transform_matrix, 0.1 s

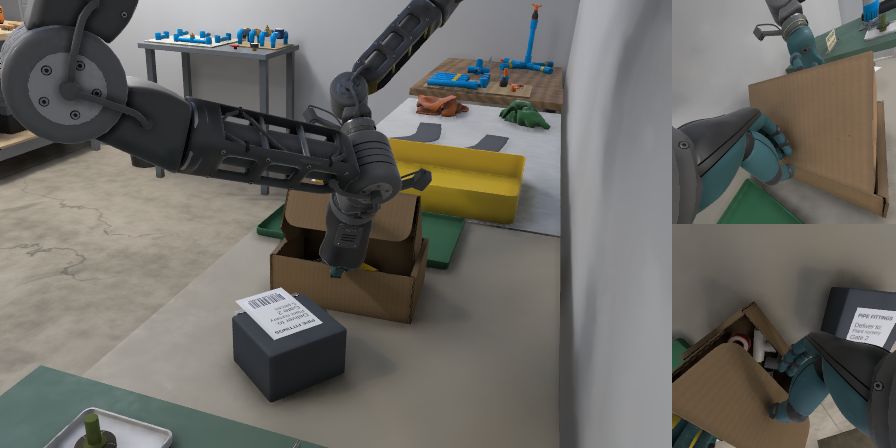R 17 41 933, -65 69 -32, 11 -33 -94, 49, tips 13 11 123, 24 74 125, 6 76 124, -10 41 63. L -37 180 914, 4 -13 -99, -90 42 -9, 12, tips 15 -32 124, 23 -58 124, 6 -61 125, -10 -41 66. Base. Camera 492 -668 1330, -52 75 -40, 81 58 4
right matrix: 0.751 0.109 -0.652 0.017 0.645 -0.331 0.688 0.041 -0.141 -0.937 -0.319 0.933; gripper: 0.049; thumb: 0.013 0.011 0.123; index: 0.024 0.074 0.125; middle: 0.006 0.076 0.124; ring: -0.010 0.041 0.063
left matrix: -0.425 -0.904 0.042 -0.037 -0.900 0.416 -0.132 0.180 0.102 -0.094 -0.990 0.914; gripper: 0.012; thumb: 0.015 -0.032 0.124; index: 0.023 -0.058 0.124; middle: 0.006 -0.061 0.125; ring: -0.010 -0.041 0.066
base: 0.000 0.000 0.000

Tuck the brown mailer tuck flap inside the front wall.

right matrix: 0.761 0.165 -0.628 0.018 0.619 -0.474 0.626 0.037 -0.194 -0.865 -0.463 0.927; gripper: 0.045; thumb: 0.018 0.014 0.124; index: 0.024 0.073 0.125; middle: 0.006 0.074 0.125; ring: -0.010 0.041 0.065
left matrix: -0.426 -0.904 0.040 -0.037 -0.899 0.417 -0.132 0.176 0.102 -0.092 -0.990 0.910; gripper: 0.018; thumb: 0.015 -0.033 0.124; index: 0.025 -0.069 0.127
